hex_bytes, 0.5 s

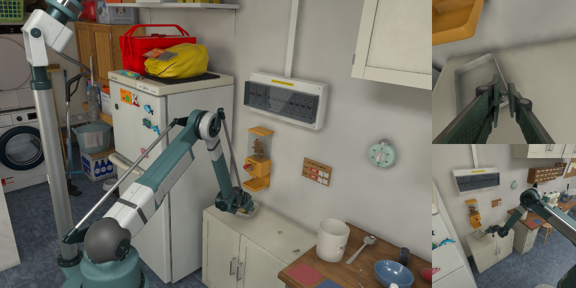R 251 1141 1792, 37 70 61, 66 27 -70, 15. Camera 1845, 1 37 93, 100 -3 0

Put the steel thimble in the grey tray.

9423FCB1487C7C3772EE6
